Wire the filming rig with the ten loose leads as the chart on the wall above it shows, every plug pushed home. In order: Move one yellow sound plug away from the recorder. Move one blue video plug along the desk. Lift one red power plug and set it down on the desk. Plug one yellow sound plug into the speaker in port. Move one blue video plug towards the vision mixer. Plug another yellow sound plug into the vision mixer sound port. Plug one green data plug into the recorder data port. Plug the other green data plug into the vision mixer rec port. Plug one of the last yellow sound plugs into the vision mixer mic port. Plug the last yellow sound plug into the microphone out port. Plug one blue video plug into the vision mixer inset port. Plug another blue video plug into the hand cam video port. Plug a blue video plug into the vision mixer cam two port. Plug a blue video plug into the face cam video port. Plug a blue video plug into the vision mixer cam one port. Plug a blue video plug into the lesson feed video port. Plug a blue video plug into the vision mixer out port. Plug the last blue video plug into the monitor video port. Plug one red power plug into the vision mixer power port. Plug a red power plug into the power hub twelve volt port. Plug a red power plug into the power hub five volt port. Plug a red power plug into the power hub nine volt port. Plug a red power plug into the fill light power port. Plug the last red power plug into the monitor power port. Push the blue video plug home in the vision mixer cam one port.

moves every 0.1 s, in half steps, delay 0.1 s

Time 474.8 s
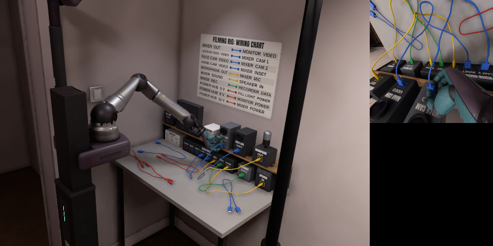C520 R562676649600504492495599491000t522536606i518557609m506544564r490541557l480538554e441595659

R497498495
R497498495
R497498495
hold
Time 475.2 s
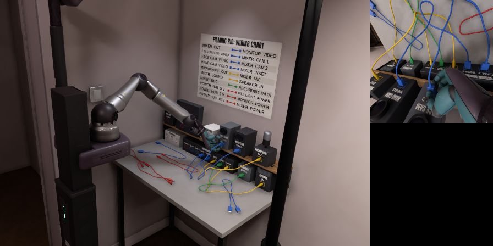C520 R562676649600504493495600491000t522536606i518557609m506544564r490541557l480538554e441594659

hold
R499498498t500521485i505477483l500500501
R500498500500500500500t500508496i502491496l500500501
Rt500499500i500501500l501500500
Rt500497500i499503500l501500500
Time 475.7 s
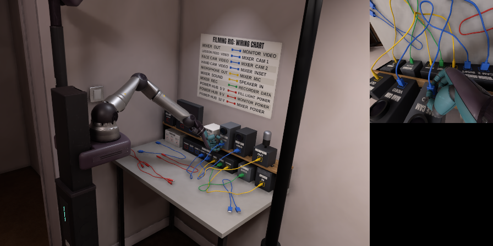C520 R561676649600504493495600492000t522536607i519556609m506544564r490541557l479538554e441594659

Rt500495501i499506500
Rt498492501i499508499m500499505r500500502l500500502
Rt497496500m500499507r500499506
Rt497499499i500502499m500499507l500501504
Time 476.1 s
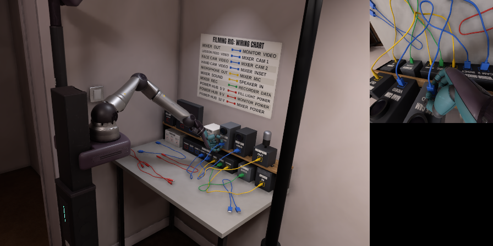C520 R562676649600504493495600491007t521531607i518562609m506544565r490541557l479538555e441594659

Rt497496499i499505499m500500505
R496500501t498495500m500501504r500500504l500501503
R489498504r500500504
R475498509t499498500r500500505
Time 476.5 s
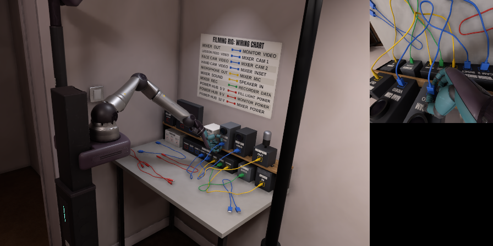C520 R561676649600504493495600491015t518526606i517568607m506543573r490540563l479539558e441594659

R458492511r500500502
R433482505
R412466492r500500499
R393444467r500500499
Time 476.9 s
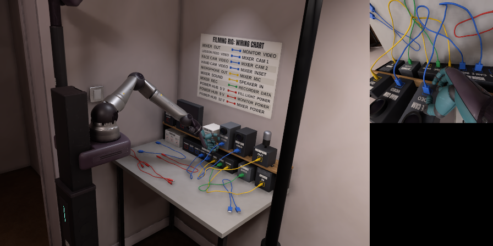C520 R556675651600504493495600492018t517524606i517570607m506544574r490540567l479539560e435593661

R386422444
R390408425500500500500
R404406418
R427420427
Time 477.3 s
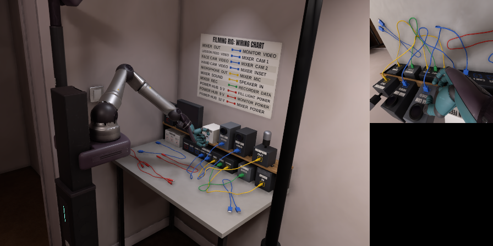C520 R539665645600504494496600492018t517524606i517570607m506544574r490540567l479539560e421581659

R447440444
R471464466
hold
R496492491
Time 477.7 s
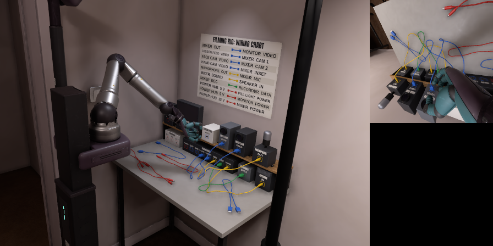C520 R529654635600504494495600491018t517524606i517570607m506544574r490540567l479539560e412569653

hold
hold
hold
B500499500
B500492500
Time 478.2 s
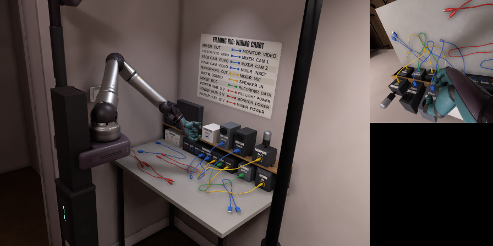C520 R529653635600504493495600491018t517524606i517570607m506544574r490540567l479539560e412568653

B500478500
B499462500
B499450500
R502500492 B499443500
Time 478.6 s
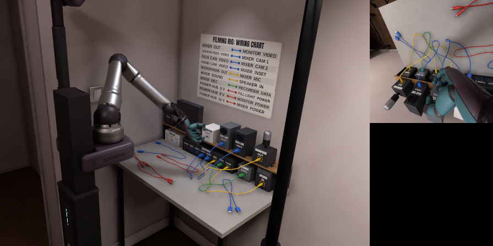C520 R536653627600504493496600491018t517524606i517570607m506544574r490540567l479539560e418568646

B499441500
B499445500
B499454500
B499467500
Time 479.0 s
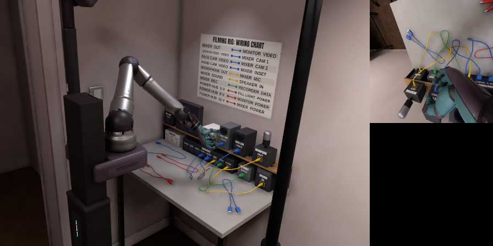C520 R552653608600504493495600492018t517524606i517570607m506544574r490540567l479539560e433568629

B500482500
hold
hold
hold
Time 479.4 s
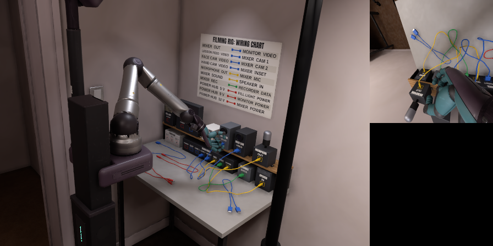C520 R557653604600504493495600491018t517524606i517570607m506544574r490540567l479539560e439568622

hold
hold
hold
hold
